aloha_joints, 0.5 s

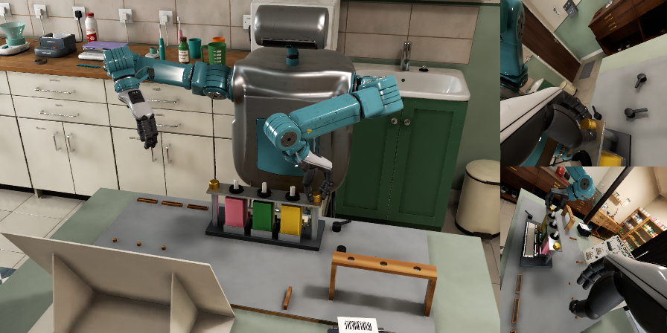R joints 145 77 -112 108 115 -71 -13, 463 -328 253, -1 1 -100, 72 70 0, 32, tips 15 23 124, 24 70 125, 6 70 125. L joints 121 10 -112 70 124 -116 -167, 487 134 161, -1 -2 -100, 74 -67 1, 17, tips 16 -31 124, 24 -63 125, 7 -63 125. Torso joints 242. Base. Camera 1622 247 834, -86 -21 -46, -24 97 0
[2.104, 0.170, -1.961, 1.222, 2.165, -2.020, -2.919, 0.18, 0.016, -0.031, 0.124, 0.024, -0.063, 0.125, 0.007, -0.063, 0.125, 2.534, 1.340, -1.963, 1.885, 2.000, -1.240, -0.220, 0.33, 0.015, 0.023, 0.124, 0.024, 0.070, 0.125, 0.006, 0.070, 0.125, 0.242, 0.000, 0.000, 0.000]

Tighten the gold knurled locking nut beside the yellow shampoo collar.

[2.115, 0.157, -1.991, 1.220, 2.175, -2.010, -2.935, 0.21, 0.016, -0.029, 0.124, 0.024, -0.064, 0.126, 0.007, -0.065, 0.125, 2.531, 1.340, -1.965, 1.885, 1.999, -1.236, -0.221, 0.34, 0.015, 0.023, 0.124, 0.024, 0.070, 0.125, 0.006, 0.070, 0.125, 0.243, 0.000, 0.000, 0.000]
